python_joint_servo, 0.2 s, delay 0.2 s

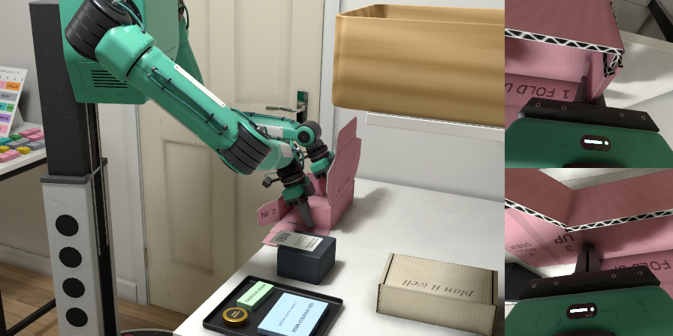R joints 51 2 -100 74 29 -76 105, 526 75 18, 39 -11 -91, 28 96 0, 2. L joints 10 25 -20 88 27 -58 -1, 609 291 29, 50 -14 -86, 31 95 2, 9. Torso joints 830. Base. Camera 546 -1505 749, -11 93 -34, 99 12 1
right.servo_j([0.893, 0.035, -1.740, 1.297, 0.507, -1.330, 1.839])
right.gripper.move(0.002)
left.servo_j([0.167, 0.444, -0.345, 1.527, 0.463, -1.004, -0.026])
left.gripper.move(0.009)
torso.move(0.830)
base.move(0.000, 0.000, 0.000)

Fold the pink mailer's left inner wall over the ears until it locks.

right.servo_j([0.879, 0.029, -1.748, 1.252, 0.504, -1.299, 1.831])
right.gripper.move(0.001)
left.servo_j([0.145, 0.448, -0.334, 1.530, 0.468, -0.938, -0.038])
left.gripper.move(0.008)
torso.move(0.829)
